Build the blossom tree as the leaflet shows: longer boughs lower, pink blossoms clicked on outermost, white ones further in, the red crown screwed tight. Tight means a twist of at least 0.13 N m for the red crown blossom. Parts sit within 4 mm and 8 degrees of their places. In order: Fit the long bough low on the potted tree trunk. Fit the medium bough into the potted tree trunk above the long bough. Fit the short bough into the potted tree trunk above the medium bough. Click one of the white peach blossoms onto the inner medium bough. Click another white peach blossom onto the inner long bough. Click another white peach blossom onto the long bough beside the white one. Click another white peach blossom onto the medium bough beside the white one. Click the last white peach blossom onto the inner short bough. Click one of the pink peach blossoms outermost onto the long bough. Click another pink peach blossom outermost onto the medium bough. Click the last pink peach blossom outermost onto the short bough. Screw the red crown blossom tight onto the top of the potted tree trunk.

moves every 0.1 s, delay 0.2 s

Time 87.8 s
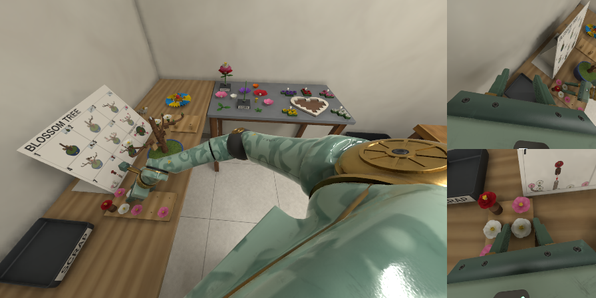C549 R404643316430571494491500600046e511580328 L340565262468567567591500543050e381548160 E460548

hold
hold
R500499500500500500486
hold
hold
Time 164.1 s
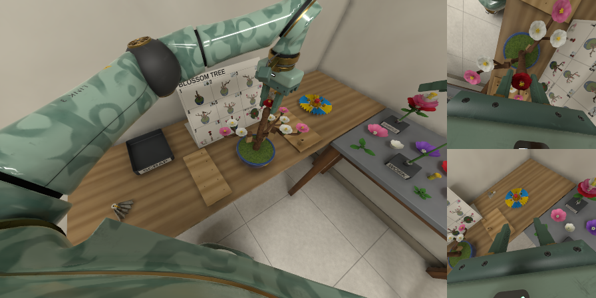C555 R642562348499567574600500502049e632537236 L532578346500600500441500581034e466535320 E514554

L500499499500543500500
L500499499500550500500
L500499499500552500500
L500499499500552500500
L500500499500552500500
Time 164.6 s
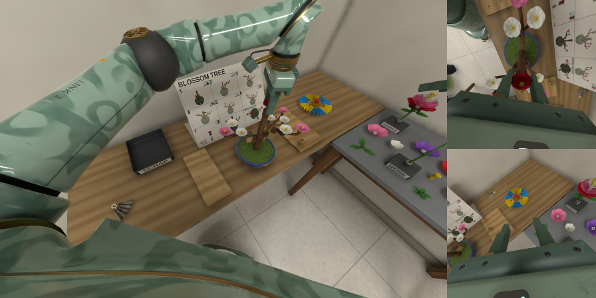C555 R642562348499567574600500501049e632537236 L532578346500600500510500600034e465532320 E514554

L500500499500552500500e500498500
L500500499500553500500
L500500499499552499500
L500500499499552499500
L500500499500544500500
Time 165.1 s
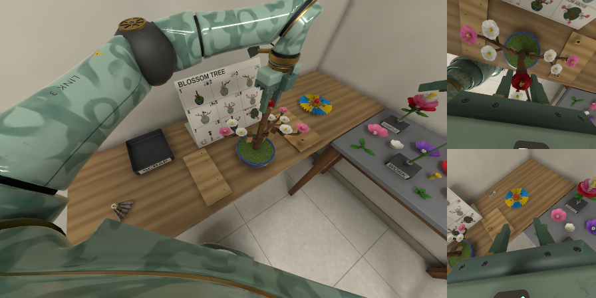C555 R642562348499567574600500502049e632537236 L532578346499600500583500556034e465529320 E514554

L500500499501531500500
L500499499500521500500
L500499499500518500500
L500499499500517500500
L500499499500517500500
